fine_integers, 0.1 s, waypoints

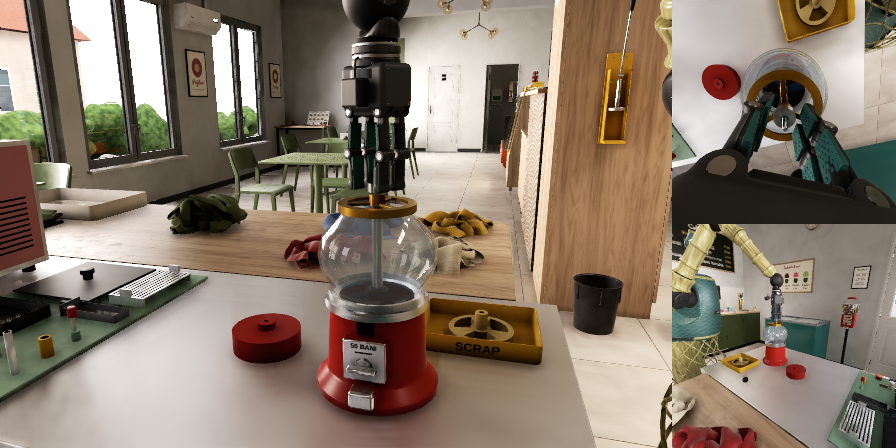R 712 -136 316, 0 0 -100, -47 88 1, 37. Base. Camera 903 513 415, -20 -95 -24, -98 21 -2
71184,-13593,31627,7629,-30446,-74,3666,0,0,0

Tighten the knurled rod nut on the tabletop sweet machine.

71173,-13560,31634,7634,-30440,-67,3673,-8,1,-9
